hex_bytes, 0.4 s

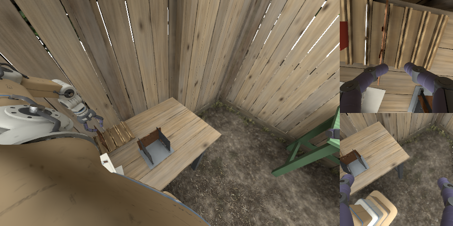R 343 157 102, -9 73 68, 100 8 5, 126, tips 0 -74 146, 0 74 147. L -459 585 436, 9 99 5, 63 -10 77, 23, tips 0 20 146, 0 -20 146. Base. Head 36 46. Camera 772, 0 72 69, 100 0 0

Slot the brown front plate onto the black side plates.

8008008008008008000008008008008008008008906F990D92682DA21D04800800800800800800800800800800800
